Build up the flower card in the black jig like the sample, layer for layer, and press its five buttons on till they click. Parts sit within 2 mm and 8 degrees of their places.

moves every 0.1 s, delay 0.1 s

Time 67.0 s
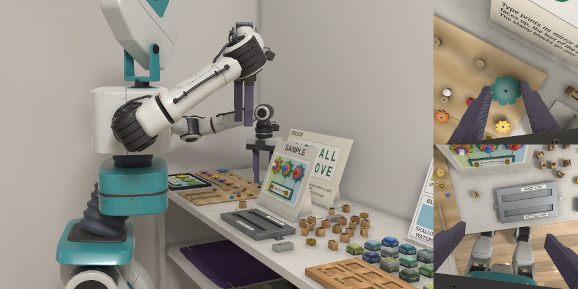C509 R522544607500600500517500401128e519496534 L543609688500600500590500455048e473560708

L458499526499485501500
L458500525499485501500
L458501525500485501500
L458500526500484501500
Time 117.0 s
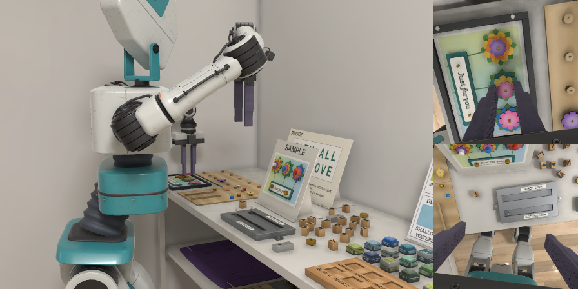C509 R522544607500600500517500401128e519496534 L471611731500600500590500544027e400527714

L500504500
hold
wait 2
L500501500499500499500
L500502500498500498500
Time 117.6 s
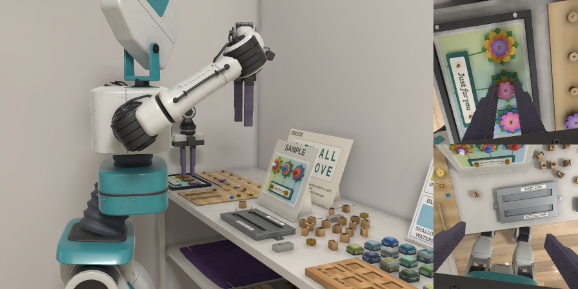C509 R522544607500600500517500401128e519496534 L471612731500600500590500544027e400527714

L500504501
L500505500
L500505500
L500504500
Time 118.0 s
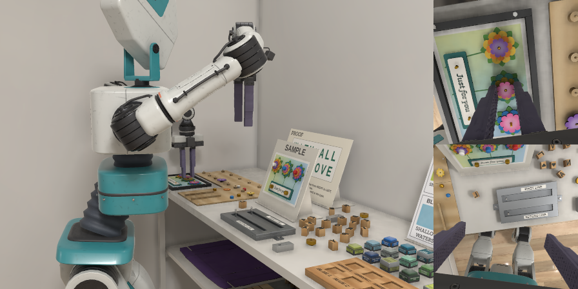C509 R522544607500600500517500401128e519496534 L471614731501600498590500544027e400527714

hold
hold
hold
L500500500500500500510
L500500500500500500505
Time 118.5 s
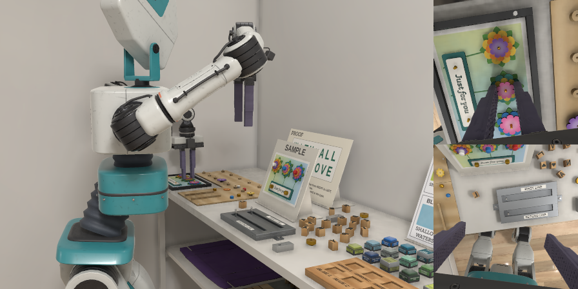C509 R522544607500600500517500401128e519496534 L471615731501600498590499544027e400527714

hold
hold
L500497500
L500491500
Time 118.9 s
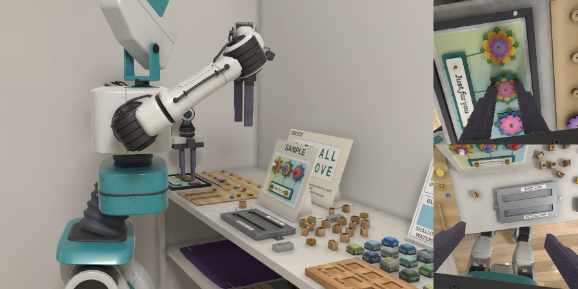C509 R522544607500600500517500401128e519496534 L471615731501600498590499544032e400527714

L504487496500501500500
L510487489500502500500
L519491481500504500504
L527496473500506500500
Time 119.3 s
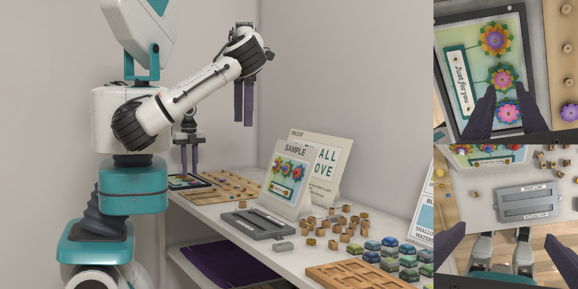C509 R522544607500600500517500401128e519496534 L474609728501600499591499542032e400527714

L531499469500507500500
L532500468501507500500
L532501468501507501500
L532501468500507501500
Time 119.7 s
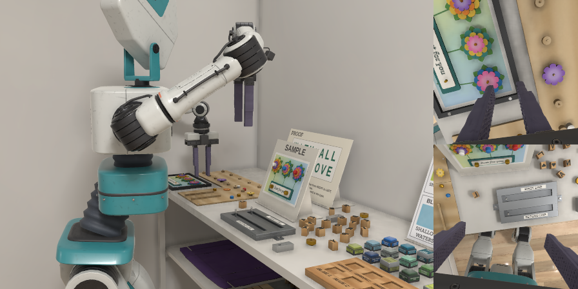C509 R522544607500600500517500401128e519496534 L488609714501600500595499532036e411531719

L532500467500507500500
L532499467500507499500
L530500470500507500500
L527501473500506500500
